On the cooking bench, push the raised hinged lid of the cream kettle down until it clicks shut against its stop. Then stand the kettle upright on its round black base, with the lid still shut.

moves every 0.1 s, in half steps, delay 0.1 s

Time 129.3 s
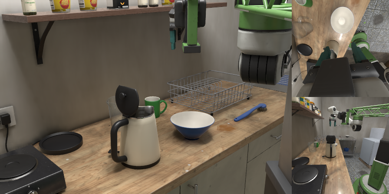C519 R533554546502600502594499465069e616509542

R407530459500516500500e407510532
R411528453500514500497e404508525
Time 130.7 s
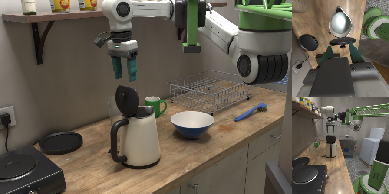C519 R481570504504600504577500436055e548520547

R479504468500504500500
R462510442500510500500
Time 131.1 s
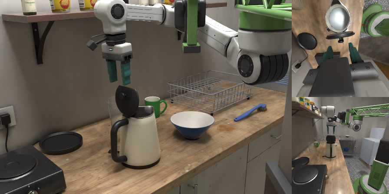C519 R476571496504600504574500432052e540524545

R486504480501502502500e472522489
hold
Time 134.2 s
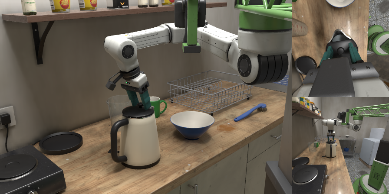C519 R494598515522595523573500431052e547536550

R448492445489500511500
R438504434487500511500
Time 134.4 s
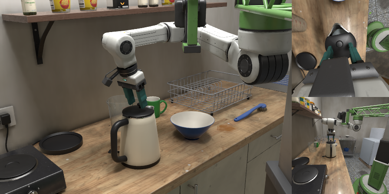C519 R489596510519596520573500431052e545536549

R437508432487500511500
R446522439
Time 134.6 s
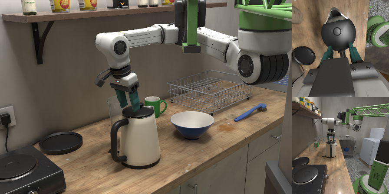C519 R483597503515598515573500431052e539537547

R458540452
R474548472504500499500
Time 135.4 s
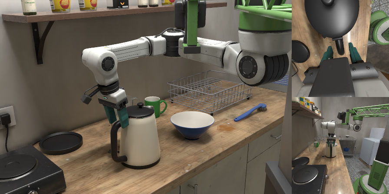C519 R475607494516597516573500431052e526546540

R500502500502500499496
R503522503505500496500e491522495
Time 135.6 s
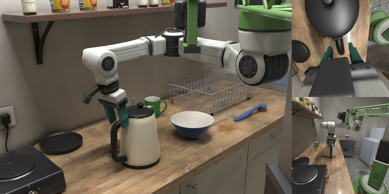C519 R475607494515597516573500431052e526546540

R507546506510500492493e484544491
R508558510511500489500
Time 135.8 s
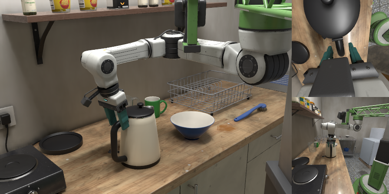C519 R475610495517597519573500431050e526547540

R510558509511500489500
R510546509508500493500
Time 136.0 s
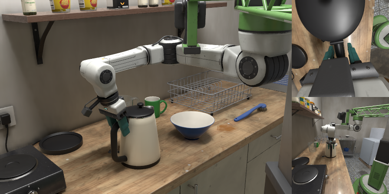C519 R476616496521595523573500431045e524552538

R511538511e500498500
R507522508e503488503
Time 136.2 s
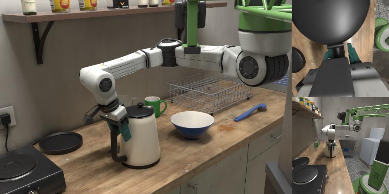C519 R477621497524594525573500431045e523555537

hold
hold
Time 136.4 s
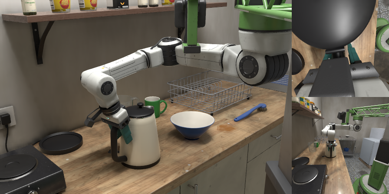C519 R478623497524594525573500431045e523553538

R500498500500500500460
R500498500500500500460
R500498500500500500460
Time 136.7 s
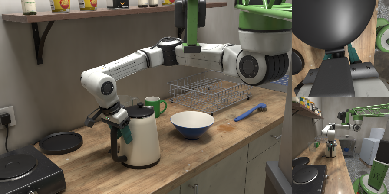C519 R478623497524594525573500431045e523553538

hold
R502500499500500500462
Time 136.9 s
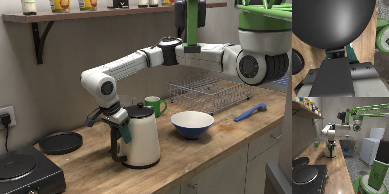C519 R478623497524594525573500431033e523553538

hold
hold
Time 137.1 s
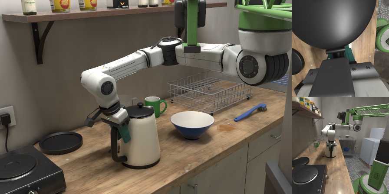C519 R478623497524594525573500431028e523553538

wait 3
R502474499e503494503
R502450499e507490506
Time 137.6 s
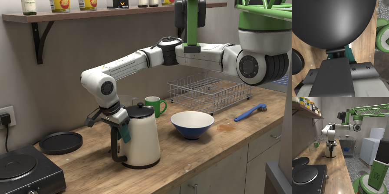C519 R478623497524594525573500431028e523553538

R500438500e503488503
R500436500e491482495
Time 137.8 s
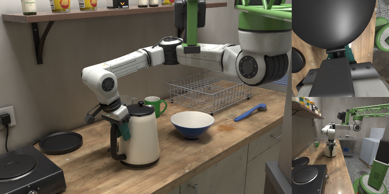C519 R478619497522595523573500431029e525553539

R499454498e491484493
Re491490495
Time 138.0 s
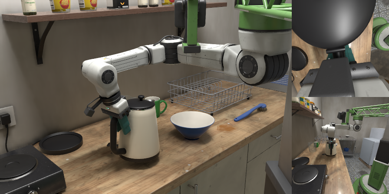C519 R478614497522595523573500431028e525552539

hold
hold
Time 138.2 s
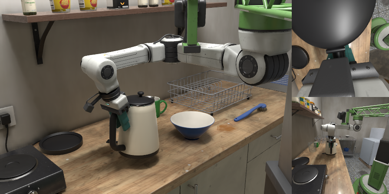C519 R477612497522595523573500431028e525551539

R500492500507500495500
R500492500508500493500e488502492
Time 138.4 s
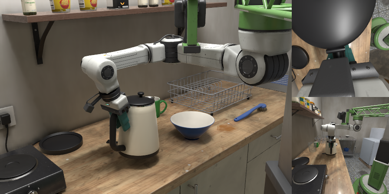C519 R478612497522595523573500431028e525552539

Re493524494
Re499536496
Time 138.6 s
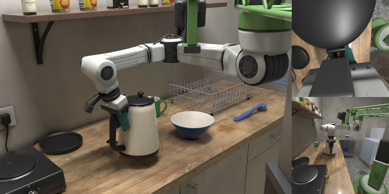C519 R477612497523594524573500431028e525552539

R486490503507494495500e493526494
R461492509509482494500e477522481
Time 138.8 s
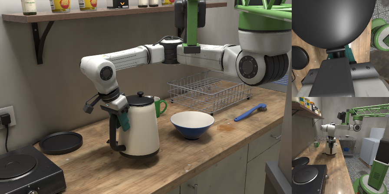C519 R477612497523594524573500431028e525553539

R433492516506468493500e468512472
R411488526506456493500e466514468
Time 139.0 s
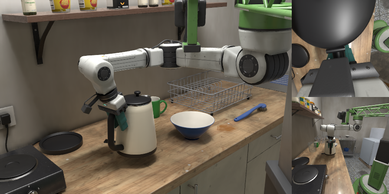C519 R474612498522594527577500436029e523557537

R399486533506450493500e464518463
R391486539505448496500e470508467
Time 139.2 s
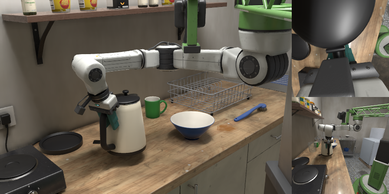C519 R467612500519594529584500445029e519559534

R391486545504448499500e470502467
R392486549506448498500e472500466
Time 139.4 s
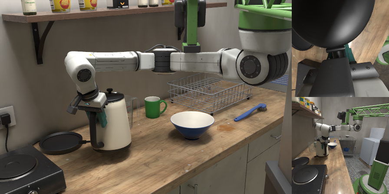C519 R453611505512594533595499468029e516561530

R393490551507448497500e471496464
R394492552506448498500e470492462
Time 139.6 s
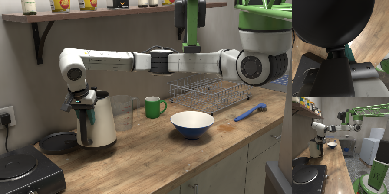C519 R445611509506594534598500482029e513561527

R399494555506450500500e472492462
R409496553508456499500e473494459
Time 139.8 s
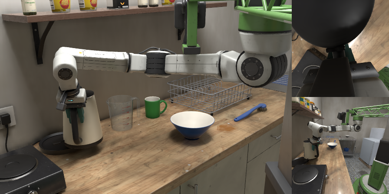C519 R431611516499594534600499508029e510562523

R425498544508464499500e476494460
R442496533507474502500e481492467
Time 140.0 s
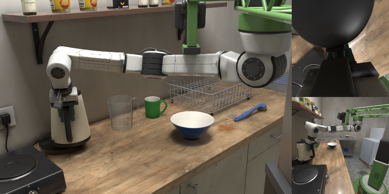C519 R421612522493594533597498525029e506561519

R463490521508484503500e491488478
R482488509e499492492
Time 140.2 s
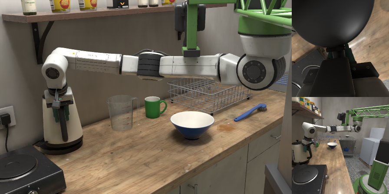C519 R415614525490594532594498535029e503561515

R493488503e504494500
Re505498507
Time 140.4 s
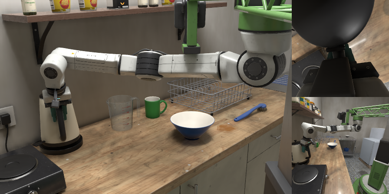C519 R413614527489594532593498538028e503560513

hold
R497488499509500505500
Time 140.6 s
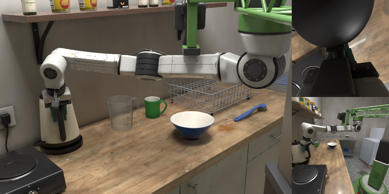C519 R413614527489594532593498537028e502561513

hold
R498488501507500506500
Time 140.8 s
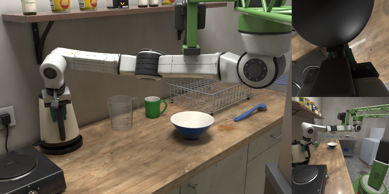C519 R413614527489594533593498537028e503561513

hold
hold
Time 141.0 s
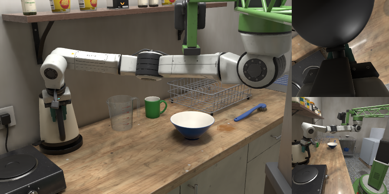C519 R413614527488594533593499537028e503561514

R501500504510500505500
R500508506513500506500
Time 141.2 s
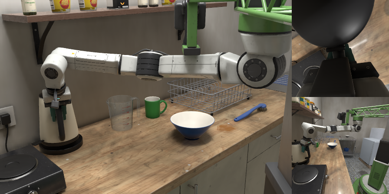C519 R413613527487594533593500537028e503561514

R500516504
R500516500
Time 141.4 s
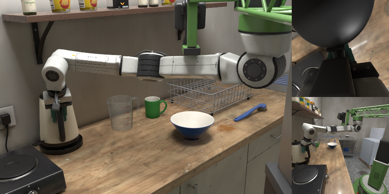C519 R413615527486592535593500537028e504563515

R499510498
R500498500
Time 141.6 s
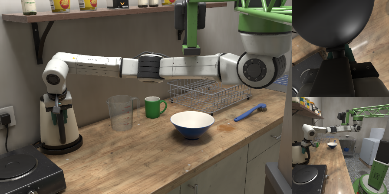C519 R413618527486592536593500537028e504564515

hold
hold
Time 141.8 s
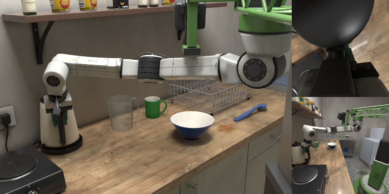C519 R413619527486592536593500537028e504564515

R500500500500500500523
hold
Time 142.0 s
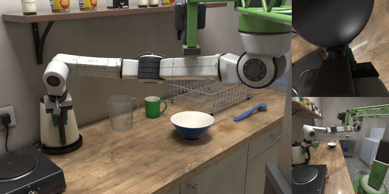C519 R413619527486592536593500537028e504564515

hold
R501502502
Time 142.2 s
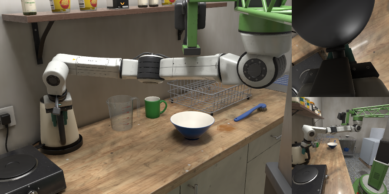C519 R413619527486593535593500537029e504564514

hold
hold
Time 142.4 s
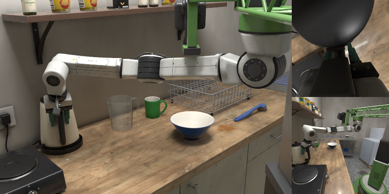C519 R413619528486592536593500537045e504564514

R503486492
R509464479
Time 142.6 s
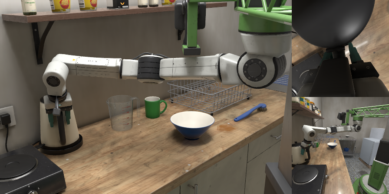C519 R413619528486592536593500537051e504564514

R517446461500500500511
R525438443e507494512
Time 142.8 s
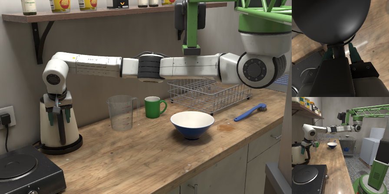C519 R413616526486592536593500537051e504563515

R529438431500500500532e505502507
R531448421e500502500
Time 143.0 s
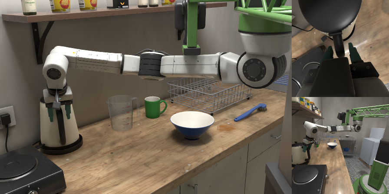C519 R416609520485592536593500537055e505562517

R529462426500500500530
R523474444
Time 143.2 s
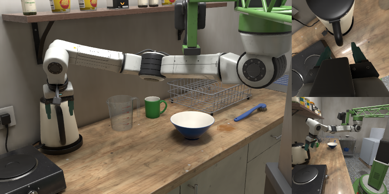C519 R419603512485592536593500538073e506562517

R514482464
R506492483
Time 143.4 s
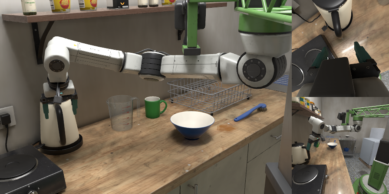C519 R422601505485592536593501538091e505562517

hold
hold
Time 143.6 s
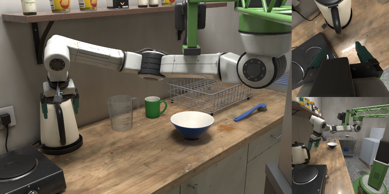C519 R422599503485592536593500538094e505561517

hold
hold
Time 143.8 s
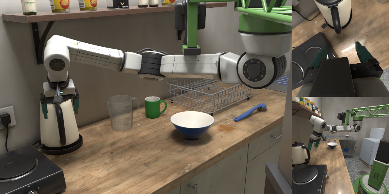C519 R423600503485592536593500538094e505562517

hold
hold
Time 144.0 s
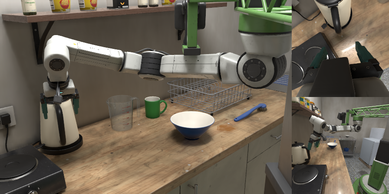C519 R423600503485592536593500538094e505562517

hold
hold
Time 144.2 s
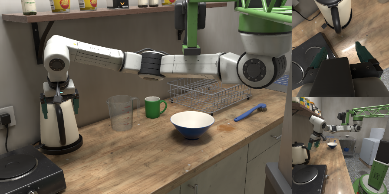C519 R423600503485592536593500538094e505562517

hold
hold
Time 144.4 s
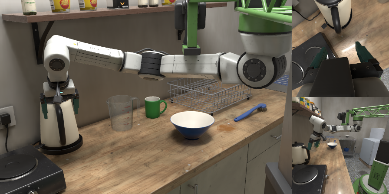C519 R422600503485592536593500538094e505562517

done
